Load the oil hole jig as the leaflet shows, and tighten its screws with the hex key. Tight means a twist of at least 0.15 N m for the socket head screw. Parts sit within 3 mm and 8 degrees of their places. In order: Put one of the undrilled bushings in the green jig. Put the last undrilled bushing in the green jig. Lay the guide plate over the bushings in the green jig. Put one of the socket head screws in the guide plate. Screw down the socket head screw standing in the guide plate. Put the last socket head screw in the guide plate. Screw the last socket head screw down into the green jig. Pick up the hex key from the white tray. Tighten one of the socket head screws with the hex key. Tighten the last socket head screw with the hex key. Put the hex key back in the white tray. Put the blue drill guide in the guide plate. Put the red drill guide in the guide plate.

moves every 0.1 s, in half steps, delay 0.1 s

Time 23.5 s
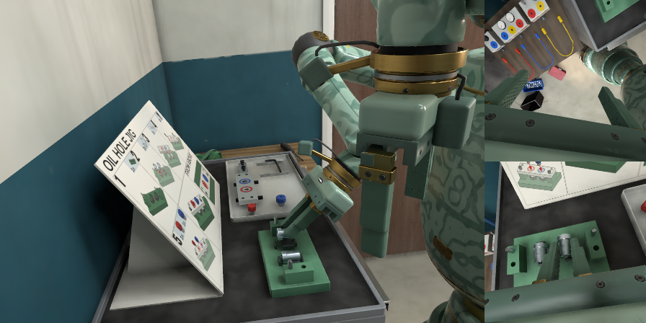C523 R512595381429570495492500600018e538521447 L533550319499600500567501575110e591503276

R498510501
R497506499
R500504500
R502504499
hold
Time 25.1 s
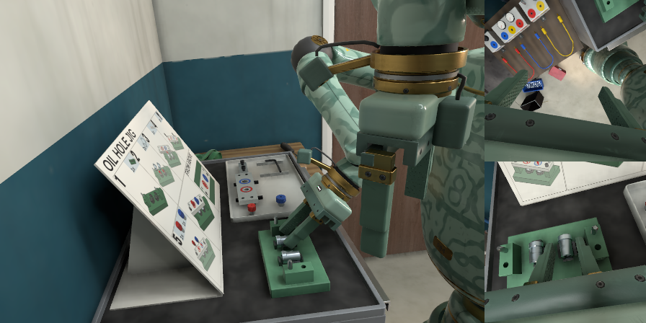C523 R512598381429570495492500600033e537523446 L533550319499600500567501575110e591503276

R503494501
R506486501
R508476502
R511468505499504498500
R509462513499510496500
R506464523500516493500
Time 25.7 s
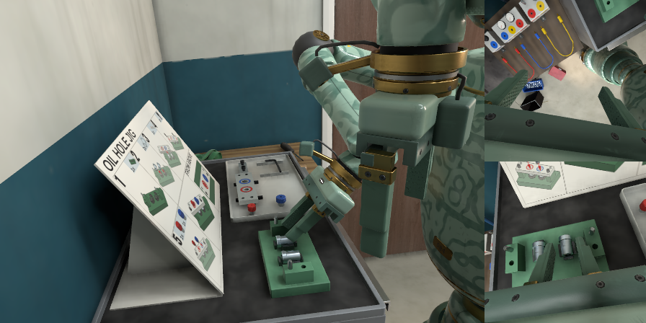C523 R514592383430571497495500600033e539518448 L533550319499600500567501575110e591503276

R499472534499522488500
R491482544500528486500e500498529
R487490552499532484500
R484496556496536483500
R484498556496536483500
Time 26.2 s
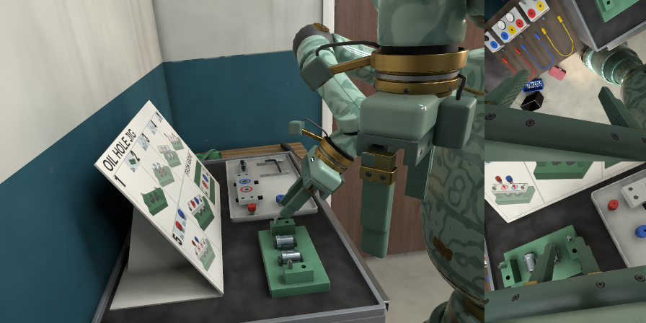C523 R511587394441580512521500598033e539517456 L533550319499600500567501575110e591503276

R484500556496536483500
R484502556494534484500
R484502556492534484500
R486502555492534484500
R486504555493536486500
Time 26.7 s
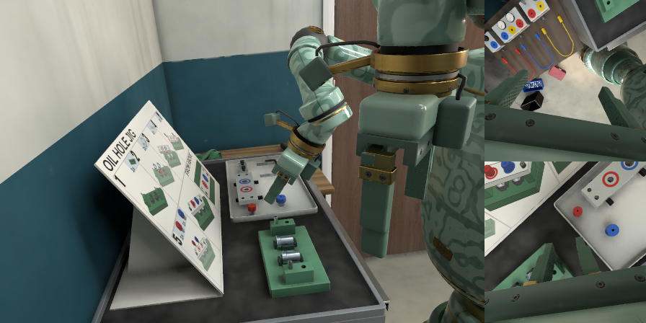C523 R507588408458588522548501588033e539519466 L533550319499600500567501575110e591503276

R485504553491536487500
R487504552489534488500
R485506553487534487500
R486506550488534489500
R486506550488536489500
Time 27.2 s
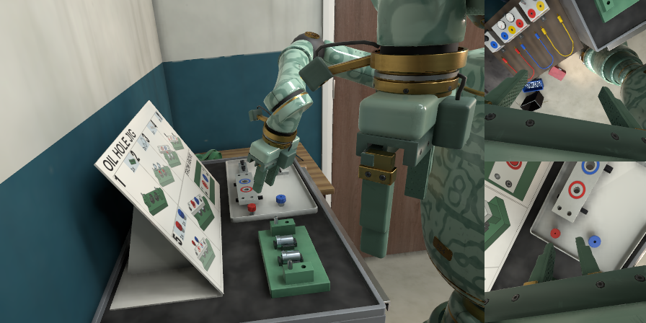C523 R503589422478595524573500568033e541523477 L533550319499600500567501575110e591503276

R484506549486536490500
R484508549486534490500
R484508549486534493500
R484510549484534494500
R483512547484534494500
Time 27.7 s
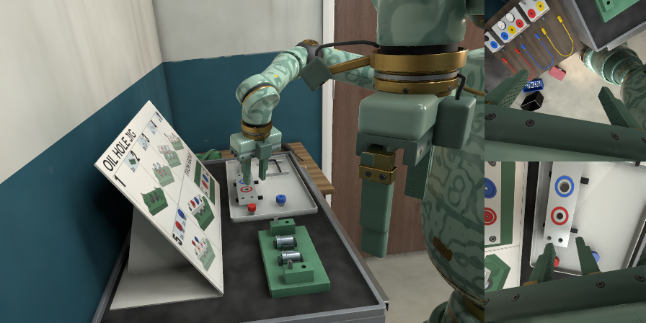C523 R498592436494599514592500538033e543529488 L533550319499600500567501575110e591503276

R483514547484534494500
R484516544485534496500
R487516538487528499500
R490516528490522499500
R492512520493514500500
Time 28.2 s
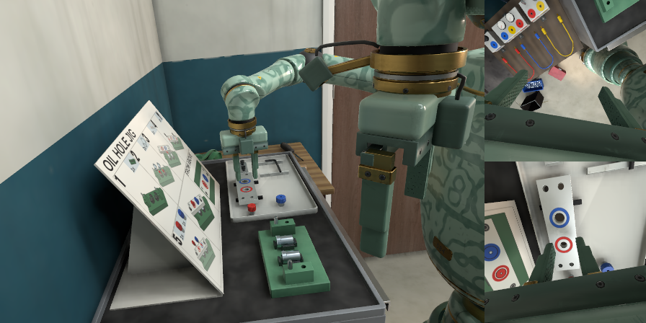C523 R494596447500600502599500511033e547535496 L533550319499600500567501575110e591503276

R495510511496508501500
R499504506
hold
R500498500500500500500
hold
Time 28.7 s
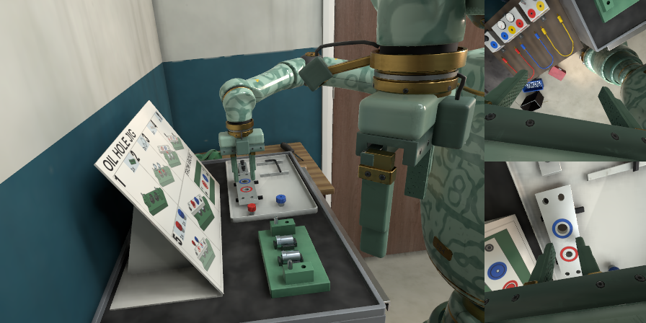C523 R493597448500600500600500508033e547537497 L533550319499600500567501575110e591503276

R502500499
R502500499500500500524
hold
hold
hold
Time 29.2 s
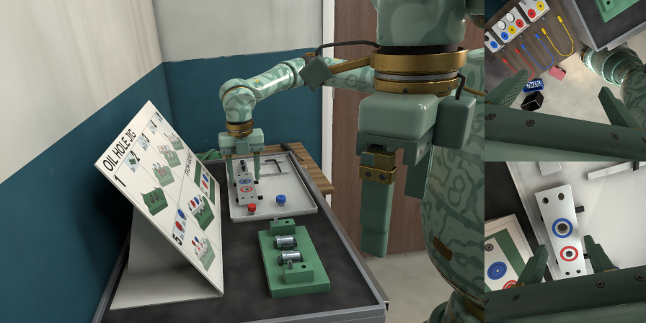C523 R493598448500600500600500507057e547537497 L533550319499600500567501575110e591503276

R501500502
R502506499
R503516498
R502526496
R502530499
R502524499
